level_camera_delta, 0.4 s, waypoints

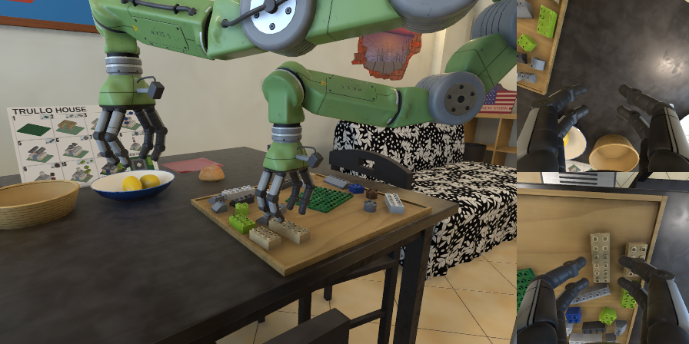R 56 241 587, 0 100 0, -79 0 -62, 45, tips 18 -31 146, 18 30 147, -18 30 147, -18 -30 147. L -240 116 561, 0 100 0, -55 0 -84, 44, tips 18 30 147, 18 -30 146, -18 -30 146, -18 30 146. Base. Camera 303, 0 26 97, 100 1 0

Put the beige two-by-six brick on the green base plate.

R507533498501500501501t500499500i500500499m500500499r500500499 L500500500500500500501i500500501m500500501r500500501 B500500500
